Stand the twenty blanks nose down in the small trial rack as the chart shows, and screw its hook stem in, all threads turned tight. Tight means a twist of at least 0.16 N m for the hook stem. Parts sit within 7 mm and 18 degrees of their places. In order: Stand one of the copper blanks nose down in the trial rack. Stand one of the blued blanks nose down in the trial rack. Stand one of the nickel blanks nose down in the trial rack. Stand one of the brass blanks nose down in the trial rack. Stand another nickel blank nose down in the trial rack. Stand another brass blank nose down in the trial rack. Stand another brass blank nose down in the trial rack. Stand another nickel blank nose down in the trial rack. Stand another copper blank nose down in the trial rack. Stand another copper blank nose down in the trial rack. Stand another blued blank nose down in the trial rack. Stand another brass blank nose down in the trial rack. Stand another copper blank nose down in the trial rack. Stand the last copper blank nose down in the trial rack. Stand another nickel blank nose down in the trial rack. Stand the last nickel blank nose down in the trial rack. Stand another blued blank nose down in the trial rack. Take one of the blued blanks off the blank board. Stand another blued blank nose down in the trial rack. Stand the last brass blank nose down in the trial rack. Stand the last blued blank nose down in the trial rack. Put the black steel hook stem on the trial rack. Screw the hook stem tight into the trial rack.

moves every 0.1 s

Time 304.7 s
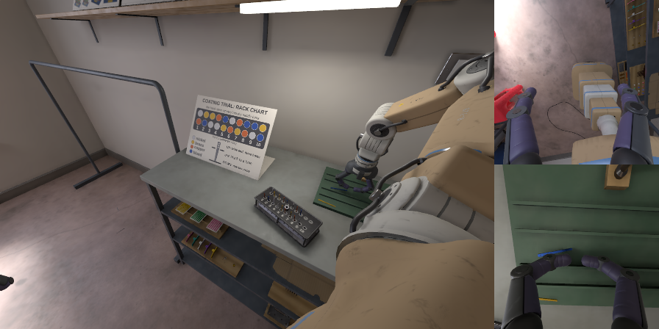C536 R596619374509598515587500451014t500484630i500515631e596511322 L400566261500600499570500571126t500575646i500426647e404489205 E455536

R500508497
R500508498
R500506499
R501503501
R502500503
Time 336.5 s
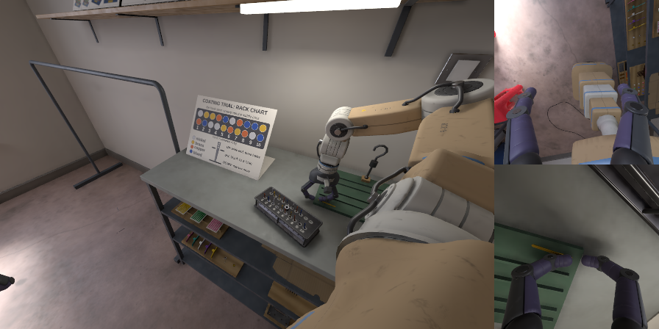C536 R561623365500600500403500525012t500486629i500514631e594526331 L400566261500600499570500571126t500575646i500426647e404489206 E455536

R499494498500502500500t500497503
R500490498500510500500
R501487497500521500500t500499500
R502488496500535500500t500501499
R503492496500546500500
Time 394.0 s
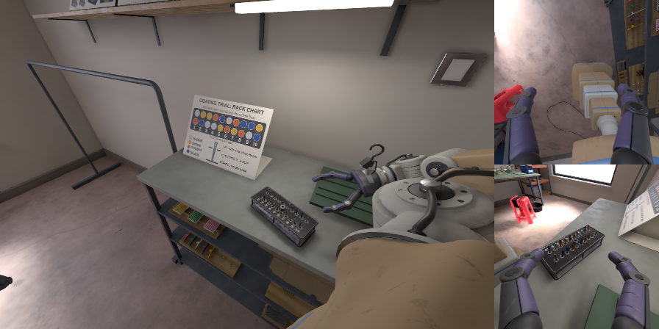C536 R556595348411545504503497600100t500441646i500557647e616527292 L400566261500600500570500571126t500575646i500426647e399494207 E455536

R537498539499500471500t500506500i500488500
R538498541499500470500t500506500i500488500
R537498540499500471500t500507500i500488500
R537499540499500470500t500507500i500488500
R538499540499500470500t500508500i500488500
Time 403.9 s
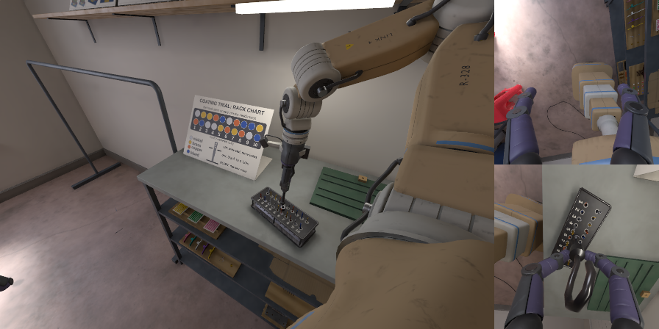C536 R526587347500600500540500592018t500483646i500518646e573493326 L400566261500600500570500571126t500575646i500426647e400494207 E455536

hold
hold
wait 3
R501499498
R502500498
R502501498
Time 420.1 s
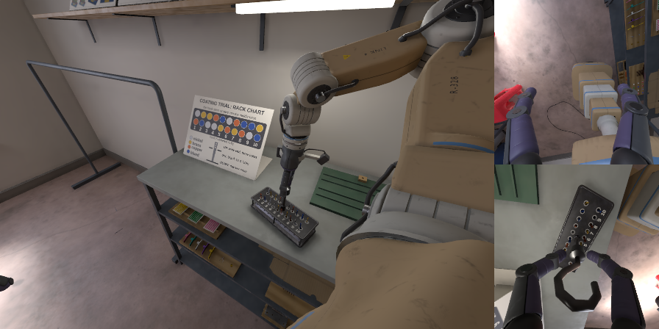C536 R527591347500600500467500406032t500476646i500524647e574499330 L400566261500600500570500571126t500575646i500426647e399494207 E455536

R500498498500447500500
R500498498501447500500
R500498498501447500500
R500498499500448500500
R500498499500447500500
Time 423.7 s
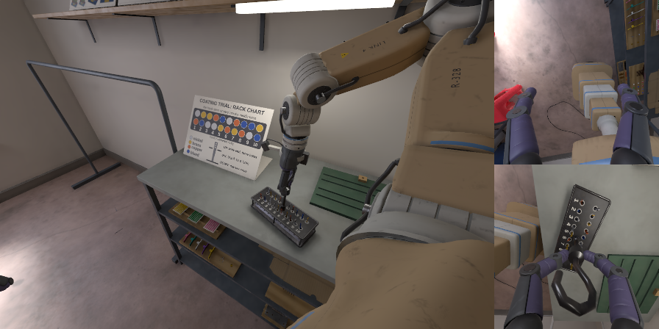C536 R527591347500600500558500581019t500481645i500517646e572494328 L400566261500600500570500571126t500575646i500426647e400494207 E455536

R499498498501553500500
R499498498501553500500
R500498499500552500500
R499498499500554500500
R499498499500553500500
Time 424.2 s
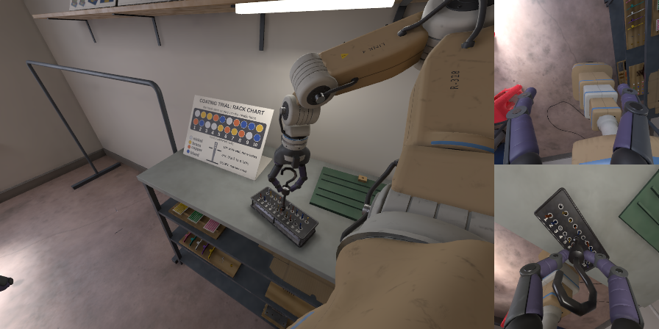C536 R527591347501600500600499496019t500482645i500517647e573496329 L400566261500600500570500571126t500575646i500426647e399494207 E455536

R499498499500553501500
R499498499501553501500
R499498499501552500500
R499498499500554500500
R499498499500554500500
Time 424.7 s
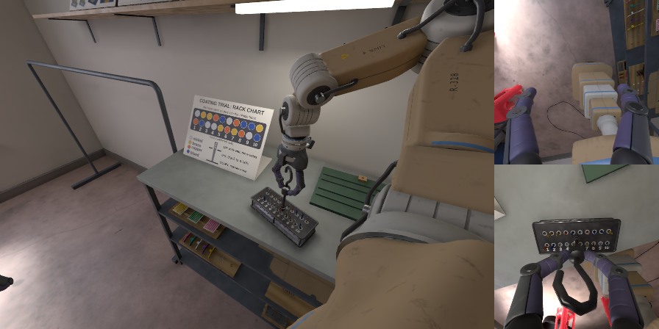C536 R526591347500600500553500415019t500482645i500518647e573497330 L400566261500600500570500571126t500575646i500426647e399494207 E455536

R499498499500553500500
R499498499500553500500
R499498499501554501500
R499498499501554501500
R500498499500552500500
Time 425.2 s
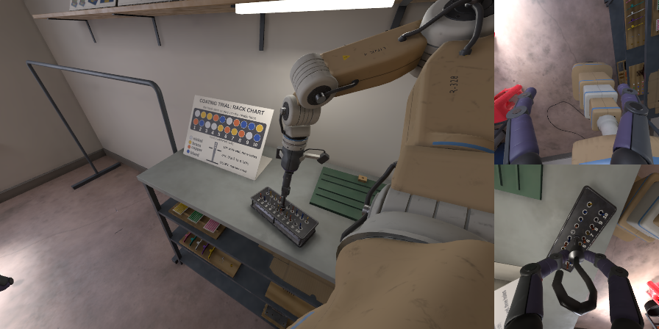C536 R526591347500600500458500409019t500482646i500517647e574499331 L400566261500600500570500571126t500575646i500426647e399494207 E455536

R500498500500553500500
R499498500500554500500e500506504
R499498499500553500500
R500498499500554500500
R500498499501553500500
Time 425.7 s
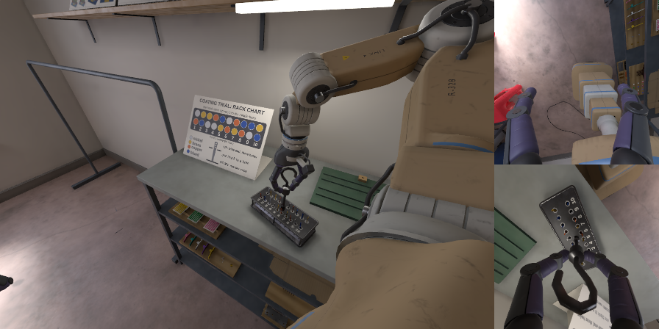C536 R526591347500600499401500484019t500482646i500517647e575501332 L400566261500600500570500571126t500575646i500426647e400494207 E455536

R500498499501553500500
R500498499500553500500
R500499500500553500500
R500499499500553500500
R500498499501542500500
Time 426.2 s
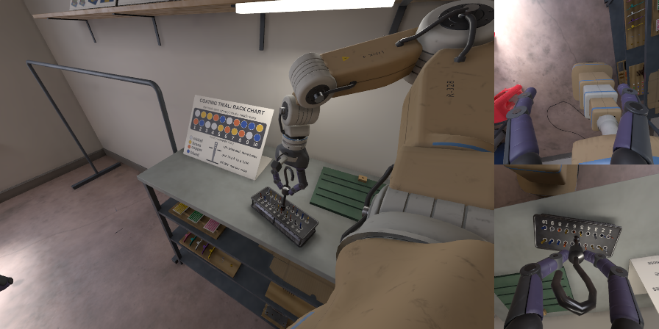C536 R526591347500600499433501574019t500481646i500517646e575502332 L400566261500600500570500571126t500575646i500426647e400494207 E455536

R500498499501522500500
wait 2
Rt500511496i500483493
Rt500504499i500493498
Rt500499500i500501500
Rt500497500i500503500
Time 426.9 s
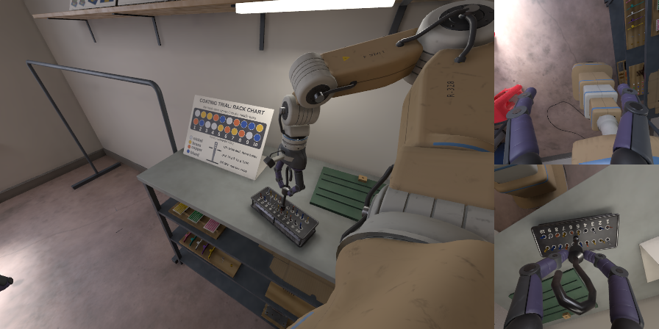C536 R526591347500600500448500586022t500479646i500518647e575502332 L400566261500600500570500571126t500575646i500426647e400494207 E455536

Rt500496500i500505500
hold
Ri500504500
hold
R500499498500498500500
R500499498500481500500
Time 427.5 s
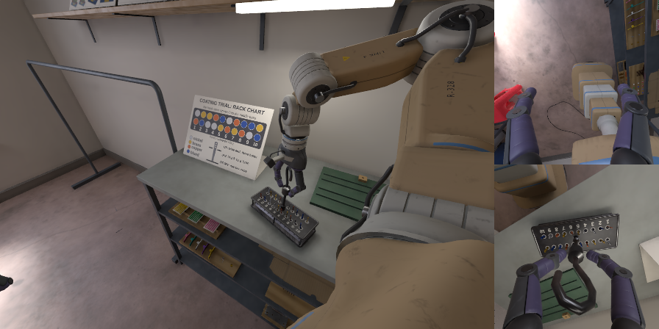C536 R526591347500600500447500585031t500476646i500523647e575502332 L400566261500600500570500571126t500575646i500426647e400494207 E455536

R501498499500460500500
R500498499500449500500
R500498498500447500500
R500499498500448500500
R500498499500447500500
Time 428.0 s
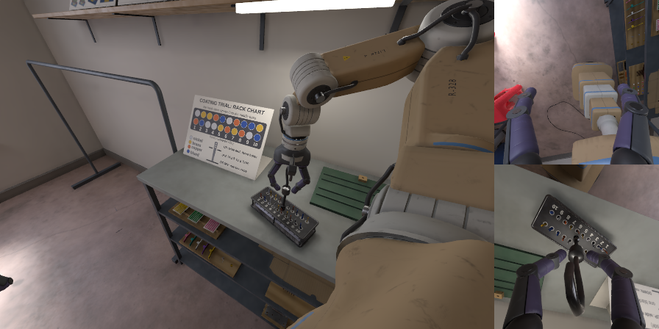C536 R526591347500600500401500515031t500476646i500524647e575500332 L400566261500600500570500571126t500575646i500426647e400494207 E455536

R500498499500447500500
R500498498500446500500
R501498498500448500500e498500501
R501498499501447500500
R500499499501447500500
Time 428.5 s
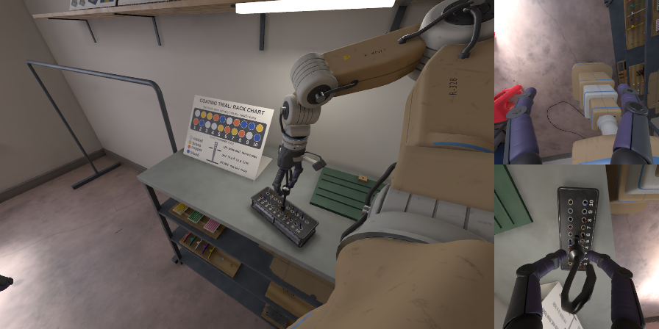C536 R527591347500600500432500426031t500476646i500524647e575500331 L400566261500600500570500571126t500575646i500426647e400494207 E455536

R500499498500446499500
R500498498500447499500
R500498498500446500500
R500498498500447500500
R501499499500448500500
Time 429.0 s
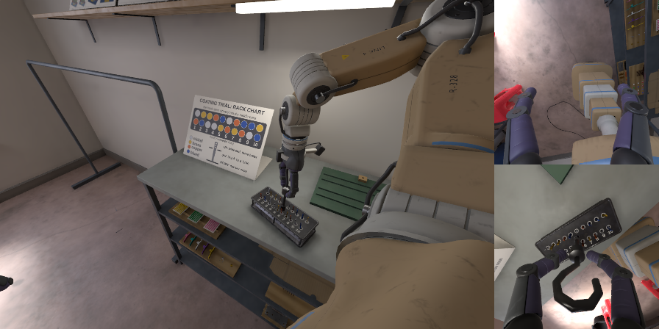C536 R526591347500600500525500403031t500476646i500524647e574498330 L400566261500600500570500571126t500575646i500426647e400494207 E455536

R500499499500447500500
R500498499501447500500
R500498498501446500500
R500498498500448500500
R500498499500446500500
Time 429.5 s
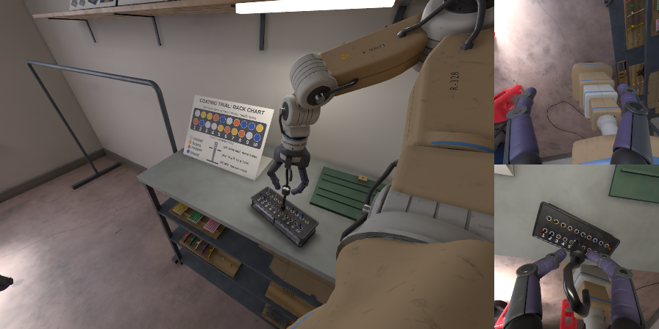C536 R526591347500600500595500467031t500476646i500524647e573496329 L400566261500600500570500571126t500575646i500426647e400494207 E455536

R500498499500447500500
R500498498500447500500
R501498498500448500500
R501498499500447500500
R500499499500448500500e498500501
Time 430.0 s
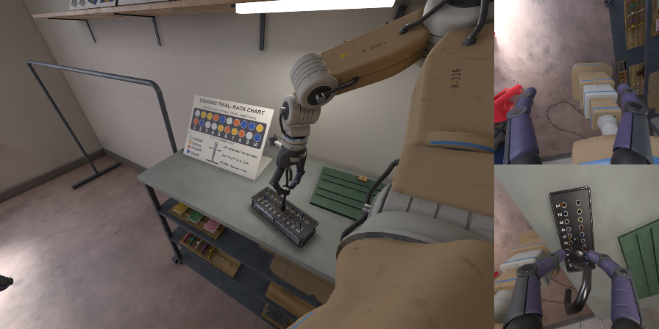C536 R527591347500600500580500560031t500476646i500524647e572494328 L400566261500600500570500571126t500575646i500426647e400494207 E455536

R500499498500446500500
R500499498500449500500
R500498499500466500500
R500498499500486500500
hold
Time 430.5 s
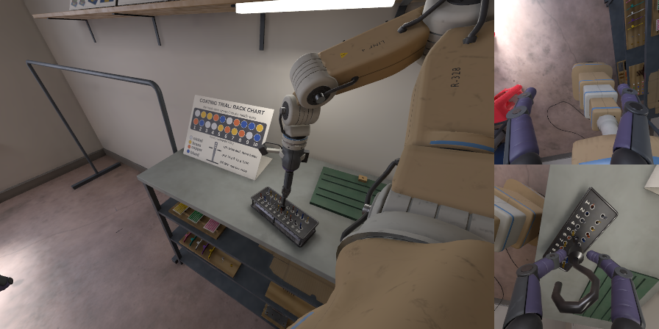C536 R526591347500600500522500597031t500476646i500524647e572494328 L400566261500600500570500571126t500575646i500426647e400494207 E455536

hold
Rt500505500i500495500
hold
Rt500505500i500495500
Rt500501500i500495500
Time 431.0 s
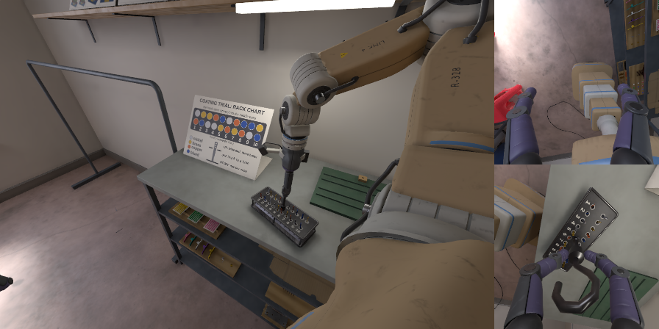C536 R526591347500600500522500597022t500480647i500519647e572494328 L400566261500600500570500571126t500575646i500426647e400494207 E455536

Ri500495500
Rt500503499i500497499
Rt500510497i500490496
Rt500515494i500483492
R500498498500503500500t500516494i500480491
R500498498500520500500i500480491
R500498499501540500500
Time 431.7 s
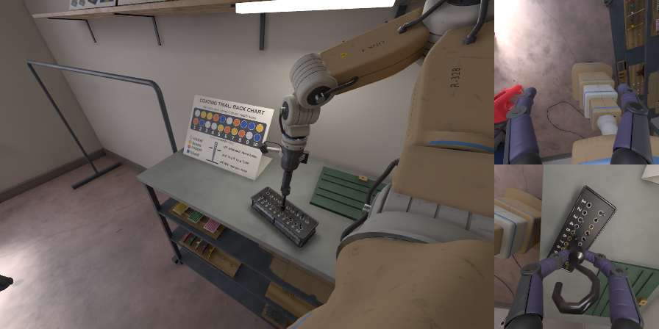C536 R526591347500600500541500591018t500482646i500517646e572494328 L400566261500600500570500571126t500575646i500426647e400494207 E455536

R500498499501551500500
R500498498500553500500
R500498498500554501500
R500498499500553500500
R500498498500552500500
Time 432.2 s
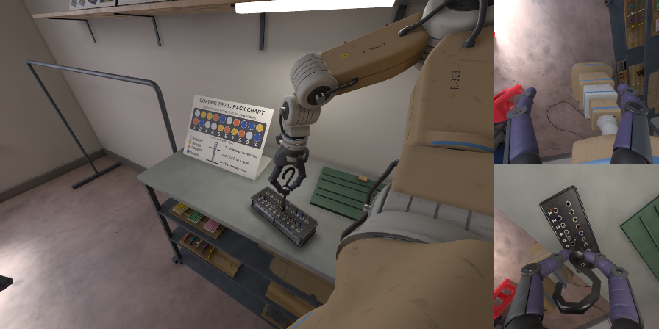C536 R526591347500600500599500517018t500482646i500517646e573495329 L400566261500600500570500571126t500575646i500426647e400494207 E455536

R500498498500554500500
R500498498500553500500
R500498498500553500500
R499498498500554500500
R499498499500554500500
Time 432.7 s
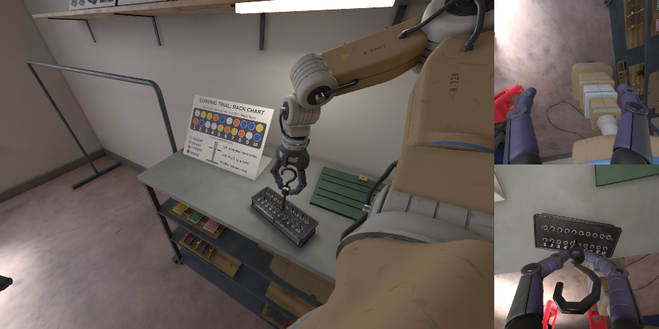C536 R527591347500600500568500427018t500482646i500518646e573497330 L400566261500600500570500571126t500575646i500426647e399494207 E455536

R499498499500553500500
R499498498501553500500
R499498498501554500500
R499498499500553500500
R499498499500553501500
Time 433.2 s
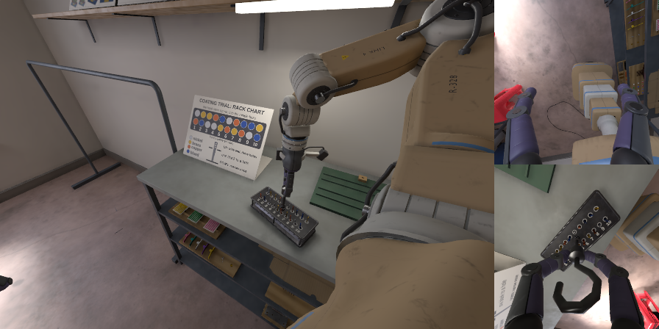C536 R527591347500600500477500403018t500483646i500518646e574498330 L400566261500600500570500571126t500575646i500426647e399494207 E455536

R499498499500553501500
R499498499500553500500
R499498499500554500500
R499498500501553500500
R499498500501553500500
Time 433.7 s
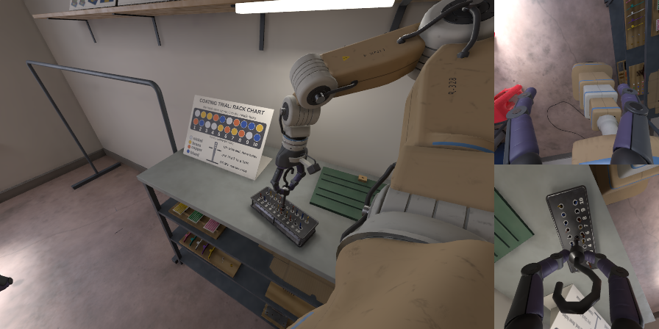C536 R527591347500600500406500465018t500482646i500517646e575500331 L400566261500600500570500571126t500575646i500426647e399494207 E455536

R499498500500554500500
R499498500500554501500
R499498500501554501500e501506504
R500498500501553500500
R500498500500553500500
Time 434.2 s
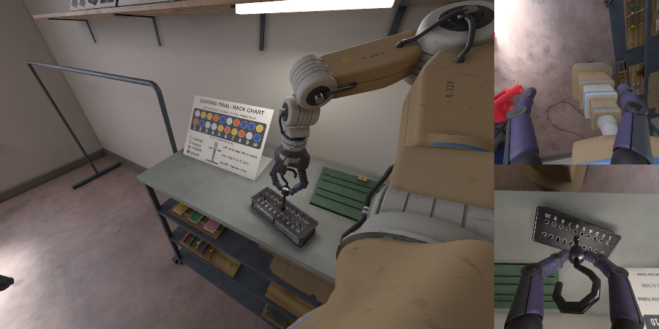C536 R526591347500600500420500559018t500482646i500517646e575502333 L400566261500600500570500571126t500575646i500426647e399494207 E455536

R500498500500550500500
R500498500501533500500
R500498500501514500500
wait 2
Rt500512496i500483494
Rt500505499i500493498
Rt500499500i500501500
Rt500497500i500503500
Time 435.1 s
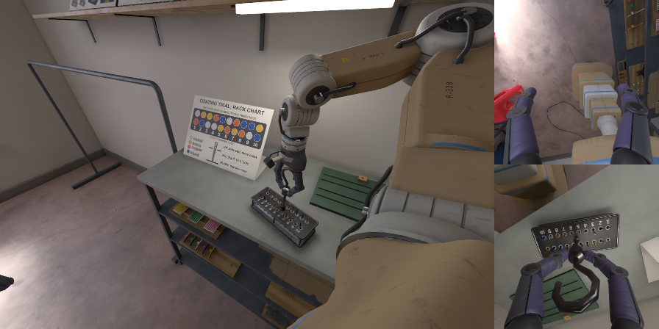C536 R526591347500600500449500586020t500480647i500517647e575502333 L400566261500600500570500571126t500575646i500426647e400494207 E455536

Rt500496500i500505500
Rt500496499i500506500
Ri500504500
hold
R501498498500497500500i500501500
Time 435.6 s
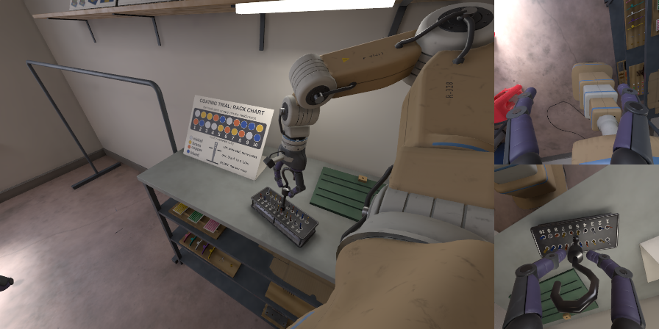C536 R526591347500600500449500586031t500475646i500523646e575502333 L400566261500600500570500571126t500575646i500426647e399494207 E455536

R501499498500480500500
R500499498500460500500
R500498498500449500500
R500498498500446500500
R500498499500446500500
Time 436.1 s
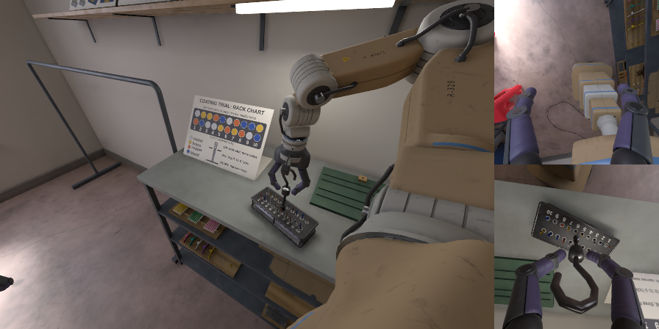C536 R526591347500600500406500533032t500475646i500524647e575501332 L400566261500600500570500571126t500575646i500426647e400494207 E455536

R500498499500447500500
R500498499500447500500
R500499498501448500500
R500499498501446500500
R500498499500447500500
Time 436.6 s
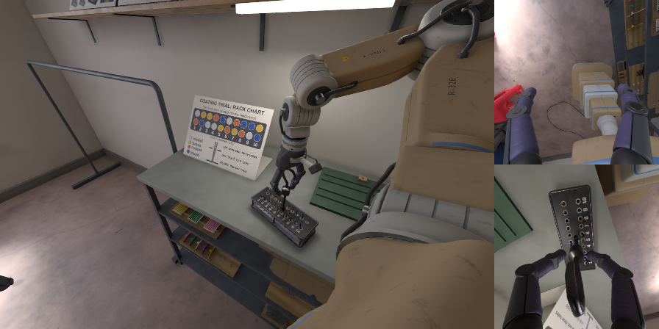C536 R526591347500600500420500440032t500475646i500524647e575500331 L400566261500600500570500571126t500575646i500426647e399494207 E455536

R500498499500447500500e497500501
R500498498500446500500
R501498498501446500500
R500498499501447500500
R500499498500447499500
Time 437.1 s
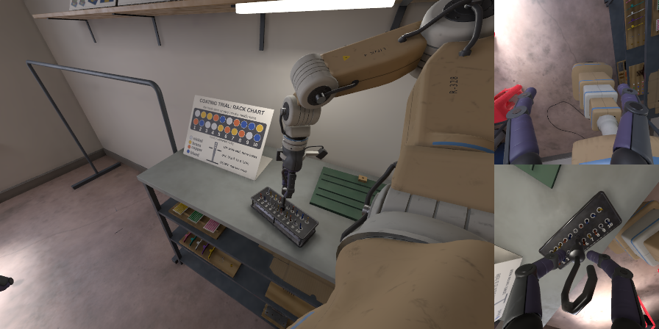C536 R526591347500600500506500400032t500475646i500524647e574499331 L400566261500600500570500571126t500575646i500426647e400494207 E455536

R500499498500446499500
R500498499500447500500
R501498499500447500500
R501498498500446500500
R500498498500446500500
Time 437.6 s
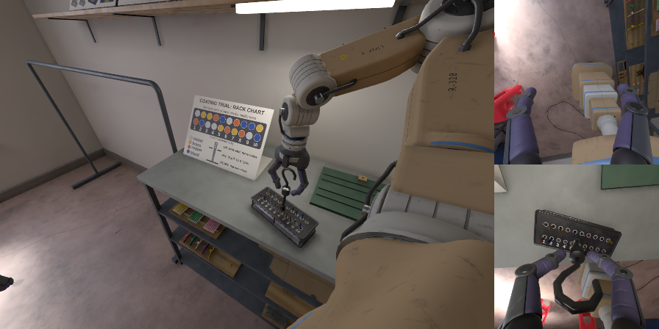C536 R527591347501600500587499450032t500475646i500524647e573497330 L400566261500600500570500571126t500575646i500426647e400494207 E455536

R500498499500446500500
R500499499500447500500
R500499498500446501500
R501498498500449501500
R501498499501466500500
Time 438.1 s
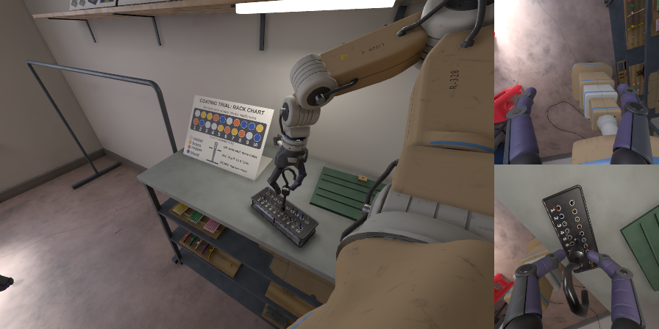C536 R527591347500600500590500544032t500475646i500524647e573495329 L400566261500600500570500571126t500575646i500426647e400494207 E455536

R500498499501487500500
R499498498500498500500
hold
Rt500504500i500495500
hold
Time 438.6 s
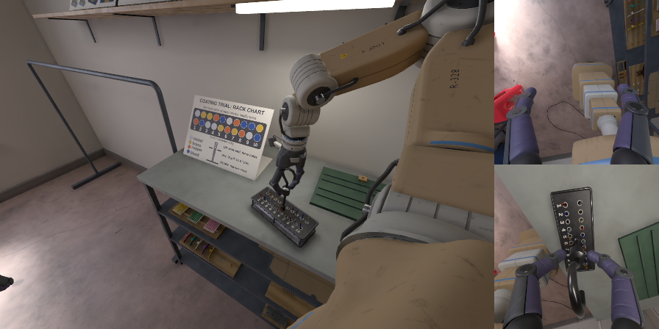C536 R526591347500600500584500554030t500476646i500523647e572495328 L400566261500600500570500571126t500575646i500426647e400494207 E455536

Rt500504500i500495500
Rt500504500i500495500
Rt500504500i500499500
Rt500504501
Rt500505498i500489496
R501499499t500513494i500477490
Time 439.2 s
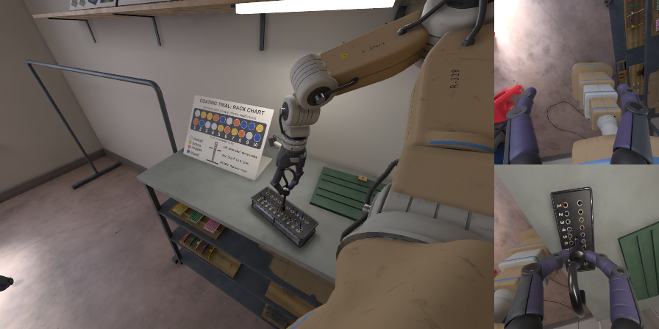C536 R526591347500600500584500554020t500482646i500518647e572495328 L400566261500600500570500571126t500575646i500426647e400494207 E455536

R501499499500502500500t500520490i500467483
R500498499500519500500i500469485
R500498498500539500500
R500498498500549500500
R500498498500552500500
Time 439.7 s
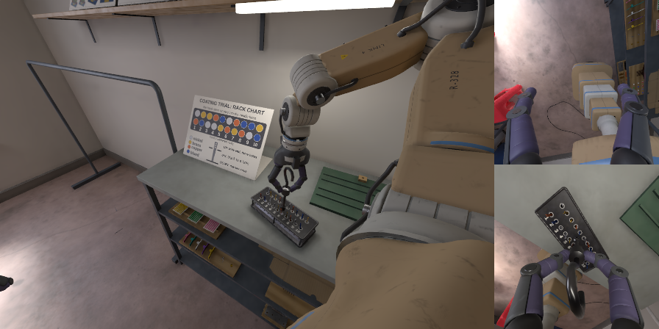C536 R527591347500600500600500500018t500482645i500517646e573496329 L400566261500600500570500571126t500575646i500426647e399494207 E455536

R500498498500553500500
R499498498501552500500e501506504
R499498498501552500500
R499498499500552500500
R499498499500552500500
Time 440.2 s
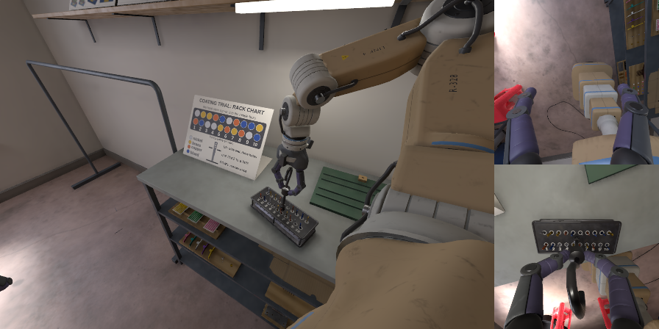C536 R527591347500600500557500418018t500483645i500517646e574498330 L400566261500600500570500571126t500575646i500426647e399494207 E455536

R499498499500552500500
R499498499500552501500
R499498499501553501500
R499498499501552500500
R499498499500549500500
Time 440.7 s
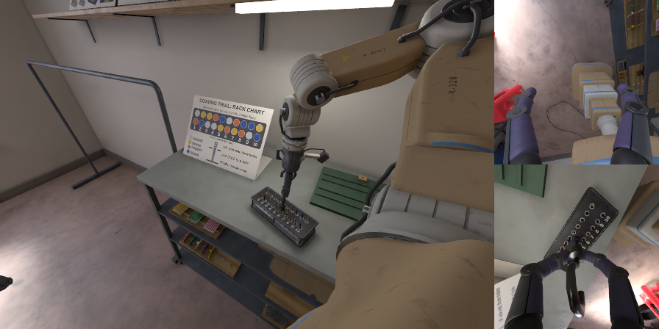C536 R527591347500600500465500406018t500483645i500517646e574499331 L400566261500600500570500571126t500575646i500426647e399494207 E455536

R499498500500538500500
R499498500500524500500
R499498500501516500500
R499498500501513501500
R499498500501512501500
